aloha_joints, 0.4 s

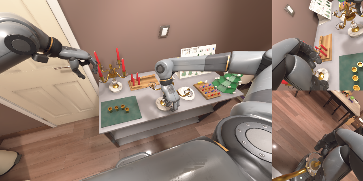R joints 76 86 -93 110 -70 98 29, 354 -292 218, 2 -3 -100, -99 -13 -2, 65, tips 17 5 124, 27 87 125, 6 87 125, -13 40 64. L joints 64 75 -40 125 100 -67 4, 509 102 410, 2 -1 -100, -48 88 -1, 39, tips 17 -19 124, 26 -75 125, 6 -75 125, -13 -40 67. Torso joints 714. Base. Head -16 50. Camera 124 -21 684, 62 -18 -77, -27 -96 0
[1.112, 1.317, -0.691, 2.179, 1.740, -1.171, 0.066, 0.41, 0.017, -0.019, 0.124, 0.026, -0.075, 0.125, 0.006, -0.075, 0.125, -0.013, -0.040, 0.067, 1.333, 1.501, -1.627, 1.922, -1.228, 1.707, 0.500, 0.68, 0.017, 0.005, 0.124, 0.027, 0.087, 0.125, 0.006, 0.087, 0.125, -0.013, 0.040, 0.064, 0.714, 0.000, 0.000, 0.000, -0.276, 0.873]

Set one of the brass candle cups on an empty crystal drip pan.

[1.111, 1.318, -0.690, 2.181, 1.740, -1.170, 0.066, 0.41, 0.017, -0.019, 0.124, 0.026, -0.075, 0.125, 0.006, -0.075, 0.125, -0.013, -0.041, 0.067, 1.349, 1.517, -1.613, 1.933, -1.212, 1.734, 0.505, 0.68, 0.017, 0.006, 0.124, 0.027, 0.087, 0.125, 0.006, 0.087, 0.125, -0.013, 0.040, 0.067, 0.714, 0.000, 0.000, 0.000, -0.278, 0.873]
